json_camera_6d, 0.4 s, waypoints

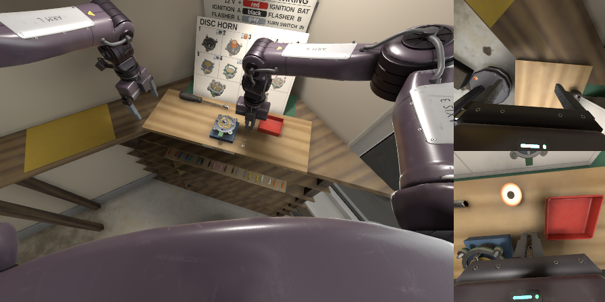R 90 -100 695, 0 50 86, 95 26 -15, 9. L -297 -173 650, 0 50 86, 31 -82 48, 110. Base. Camera 589, 0 -50 -86
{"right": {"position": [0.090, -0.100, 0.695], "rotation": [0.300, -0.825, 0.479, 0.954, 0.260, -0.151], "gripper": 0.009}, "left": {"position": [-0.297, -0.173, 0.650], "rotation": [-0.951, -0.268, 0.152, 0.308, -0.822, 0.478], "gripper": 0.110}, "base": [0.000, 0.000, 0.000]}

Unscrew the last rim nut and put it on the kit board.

{"right": {"position": [0.090, -0.096, 0.702], "rotation": [0.311, -0.824, 0.474, 0.950, 0.269, -0.156], "gripper": 0.024}, "left": {"position": [-0.297, -0.173, 0.650], "rotation": [-0.951, -0.268, 0.153, 0.308, -0.823, 0.478], "gripper": 0.110}, "base": [0.000, 0.000, 0.000]}
